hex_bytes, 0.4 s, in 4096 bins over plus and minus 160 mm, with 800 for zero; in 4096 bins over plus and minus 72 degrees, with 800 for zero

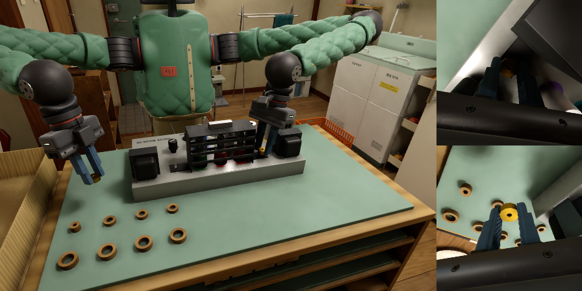R -277 363 477, 23 97 -10, 39 0 92, 22. L 124 383 628, -18 97 -18, -69 1 72, 23. Base. Camera 470, 0 51 86, 100 0 0

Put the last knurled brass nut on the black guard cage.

545A5958B7687FB5A7E957FC7FF7FE800800800E9B800800800
